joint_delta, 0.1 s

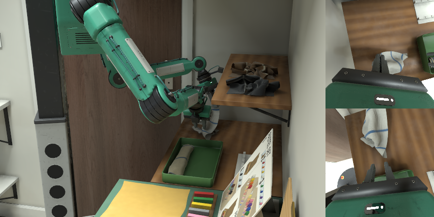R joints 33 31 -73 96 42 -47 -1, 501 -32 890, 24 47 -85, 89 -45 0, 27. L joints 11 -3 -4 89 15 -78 -39, 611 129 920, 35 -32 -88, -68 -73 -1, 2. Torso joints 882. Base. Camera 113 -1744 1629, 12 93 -35, 99 -13 -1

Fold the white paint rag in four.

R501497500495501501498500 L500500500500500500500498 B500500500
